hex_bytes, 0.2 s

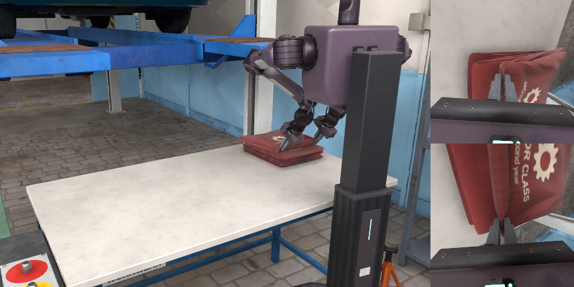R 501 588 1924, -31 82 48, -44 -57 69, 7. L 319 588 1809, -31 82 48, -44 -57 69, 5. Base. Camera 681, 0 30 95, 100 0 0

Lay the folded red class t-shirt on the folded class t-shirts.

7FB7C28168138037FFF208007BB80C80F800806FFF800800800
